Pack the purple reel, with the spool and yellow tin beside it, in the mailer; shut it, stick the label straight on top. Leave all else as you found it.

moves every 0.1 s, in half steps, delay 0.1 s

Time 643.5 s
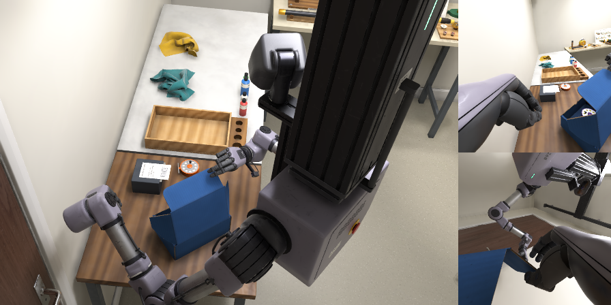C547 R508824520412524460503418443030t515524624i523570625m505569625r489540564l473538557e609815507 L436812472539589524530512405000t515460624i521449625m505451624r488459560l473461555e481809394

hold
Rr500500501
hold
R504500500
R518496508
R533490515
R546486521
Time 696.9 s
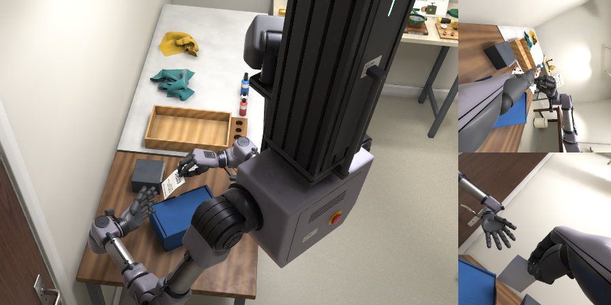C547 R482843531423559478442419486000t515540623i521551625m505552624r488543556l472540551e584821488 L466831489596485522514459410029t556396575i530359600m505346602r480355597l456378585e477815395

R540512436496476508500
R531510450498480507500
R517506472 L500500500
R505502490t501508498i499492497l500500499
hold
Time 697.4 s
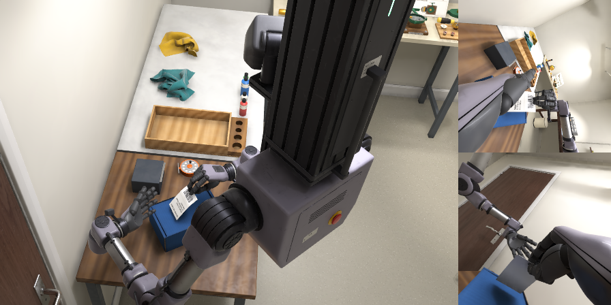C547 R492846516425554462451416478000t515540623i521551625m505552624r488543556l472540551e590822483 L466831489596485522514459410029t556396575i530359600m505346602r480355597l456378585e477815395

hold
R497510497500496500500t501509497i499491496m500495498 L510508503
R493522494 L520516508
R502528499 L526520512500498500500
R513530506 L526520512
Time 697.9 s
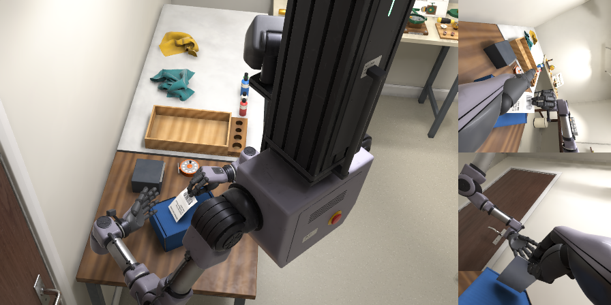C547 R491848515426554461451416477000t515539623i521550625m505551624r488543556l472540550e589822484 L468832490596485522514459410029t556396575i530359600m505346602r480355597l456378585e479815396

R519530512499500498500 L526520512
R519530512 L525520514
R517530511 L525520514
R516532509 L526520514
R511532507 L528522513
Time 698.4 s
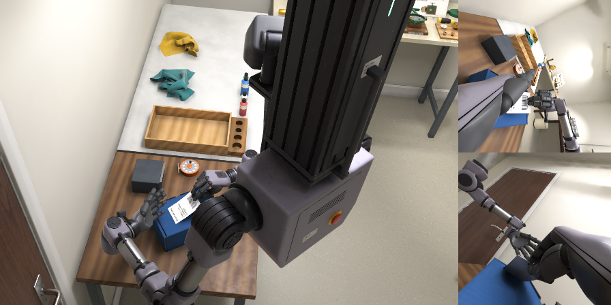C547 R495856517426554461451416477000t515539624i521550625m505551624r488543556l472540550e591822488 L475837494596485523515459410029t556396575i530359600m505346602r480355597l456378585e485818399

R510532505 L526522514
R508524504 L522520513
R504514500 L519520510
R501506502 L514520508
R500502500 L510520505
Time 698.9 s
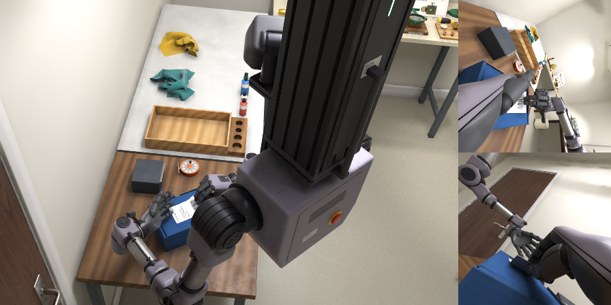C547 R497862518426554461451416477000t515539624i521550625m505551624r488543556l472540550e591822491 L481843497596485523515459410029t556396575i530359600m505346602r480355597l456378585e491820403

L508518505
L511514507
R500502500 L515510507
L522508509
R500502500 L525506510
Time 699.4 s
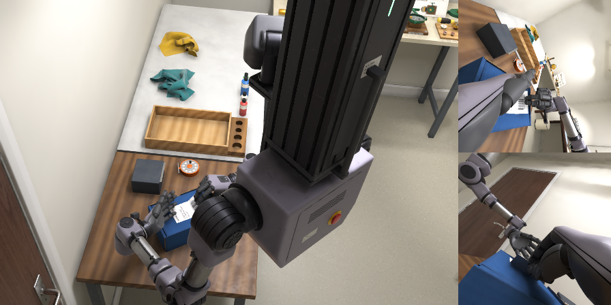C547 R497863518426554460451416477000t515539624i521550625m505551624r488543556l472540550e591821491 L483846499596486523516460410029t556396575i530359599m505346602r480355597l456380588e493821406

L525506510
L524506508
R500502500 L524506508i500498497
R499502498 L524506508l499497496
L527506509
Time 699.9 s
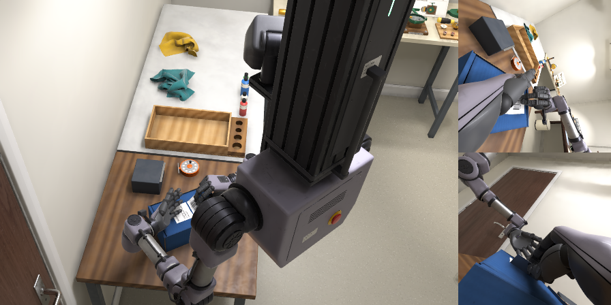C547 R497863518426554460451416477000t515539623i521550625m505551624r488543556l472540550e590821491 L489846502596487523516460410029t556396575i530359599m505346602r480355597l456380588e498822408

R497502499 L525506510l499496495
L524508508l499496495
Ll499496495
L508508499l499496495
hold
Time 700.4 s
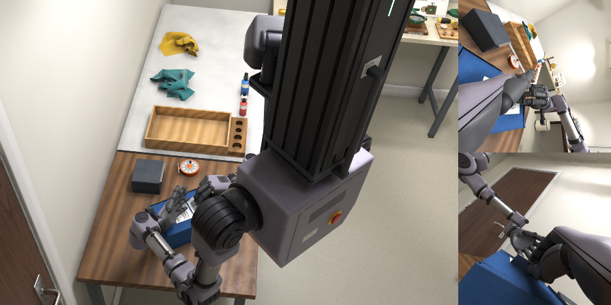C547 R497863518426554460451416477000t515539623i521550625m505551624r488543556l472540550e590821491 L493846504596487523517461410029t556396575i530359600m505346602r480355597l456379586e502822410

Ll499496495
Rt501507498i499493497m500498499
Rt500502499i500498499m500499499
Rt500499500i500501500m500501500 Ll499496494
Ll499495494
Rt500499500i500501500m500501500 Ll499496495
R499502498t500498500i500501500m500501500 Ll499496496
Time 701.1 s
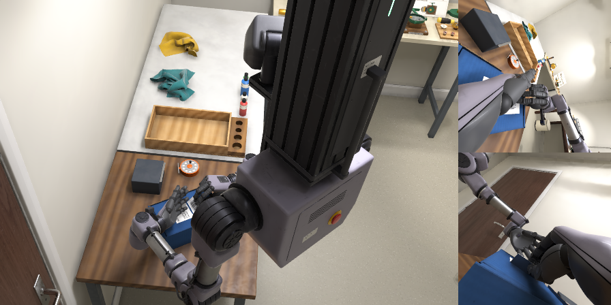C547 R497863518426554461451416477000t515539623i521552625m505552624r488543556l472540550e590821492 L494846504596487524517461410029t556396575i530359600m505346602r480355597l456379586e503822410

Rt500495501i500503500m500503500 Ll499495494
Rt499491501i501508500m500508500r500499503l500499503
Rt499489501i501509500m500508501r500499505l500499504
Rt499488501r500499505l500499504 Ll499495493
Rt499491502r500499505l500499505
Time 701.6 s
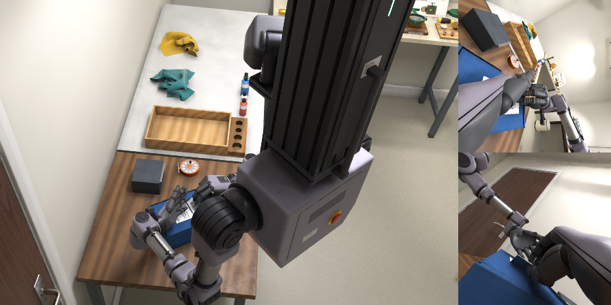C547 R497863518426554461451416477011t515533623i522559625m505559624r488542559l472539553e590821491 L494846504596487523517460410029t556396575i530359600m505346602r480355597l456379587e503822410

Rt500493501r500499505l500499504 Ll499495493
Rt499493501m500501500l500499504 Ll499494493
hold
hold
R510504503501498502500 L503512497l499494492
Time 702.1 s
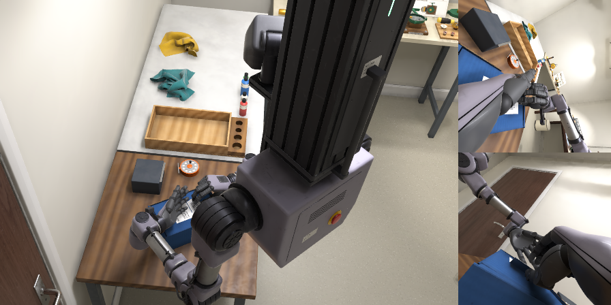C547 R496863518426554461451416477018t516529624i522562625m505562625r489540566l473538559e590821491 L494846504596487523517460410029t556396575i530359600m505346602r480355597l456379586e503822410

R517502506t499494501 L503514497
R524502513503498501500t499494502
R531502514t498494502
R531500514
R531500514502498499500
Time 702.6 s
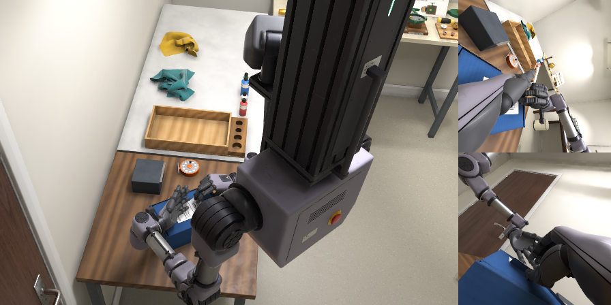C547 R499863519425553460452415476018t516529625i522562625m505562625r489540566l473538559e591821493 L494846504596485522515462409029t556396575i530359600m505346602r480355597l456379587e503822410

R529500515 L498512494
R529502515504498499500t498495500
R526510512
R517516506t499496500 Ll498493490
R507514502 L498512494
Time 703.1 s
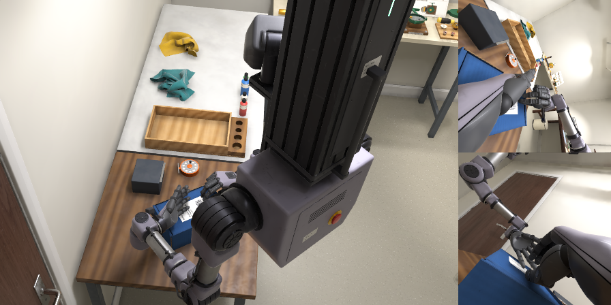C547 R505863522426554460453416474017t514530625i522562625m505562625r489540566l473538559e595821496 L494846505596485522515462409029t556396575i530359600m505346602r480355597l456380587e502822410

Ll498493489
Rt499489501 Ll498491487
Rt499488502
Rt499487502
R506498498t499486502
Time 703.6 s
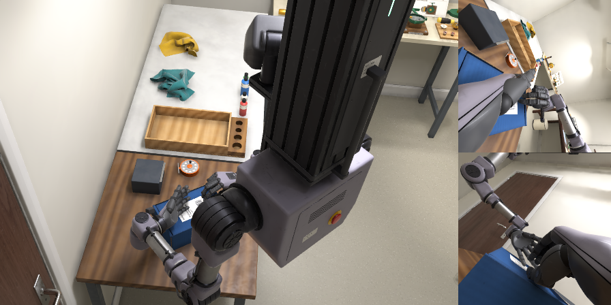C547 R505864523426554460453416474013t515534623i522562625m505562625r489540566l473538559e595821496 L494846505596485522515462409029t556396575i530359600m505346602r480355597l456379586e503822410

R509494501t499486502
R523498511500498500500t499487502
R535506521500496500500t499489502
R530514519500496500500 Ll498491488
R519520510t499490502 L498512494
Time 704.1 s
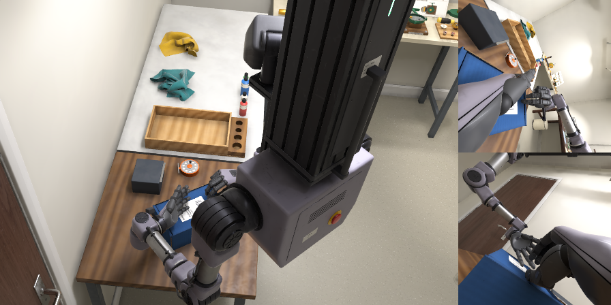C547 R509863526426554459453416473017t515530624i522562625m505562625r489540566l473538559e598820498 L494846505596485522515462409029t556396575i530359600m505346602r480355597l456379586e503822410

R511518500 L506510500
Rt499485502 L515508505
Rt498483502 L522508509
Rt499482502 L529510510l498492487
Rt498481502 L535510515498500494500l498493489
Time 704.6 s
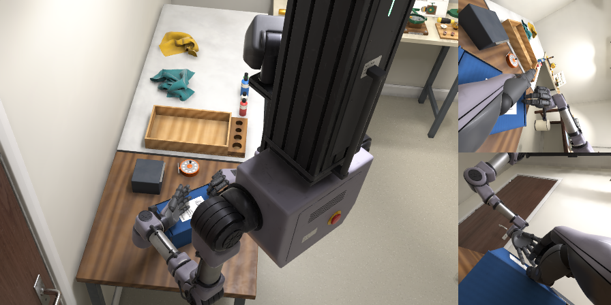C547 R510864526427554459453416472013t515534624i522562625m505562625r489540566l473538559e598820500 L496846506596488524517460410029t556396575i530359600m505346602r480355597l455377584e505822411

Rt499480502 L539512520499500492500
L537514518
R504514494t499480501 L535514513
Rt499480501 L540514515l499496493
L542514516l499497494
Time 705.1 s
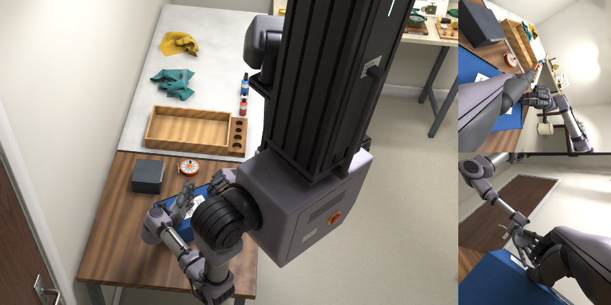C547 R510863527427555459453416472014t515533624i522562625m505562625r489540566l473538559e598820500 L503845510596491527521460411029t556396575i530359600m505346602r480355597l455375581e513823413

L540514517
Rt499479502 L540514515501506485500l500498495
L527514505
L516514498496504489500l500498496
Ll500499496
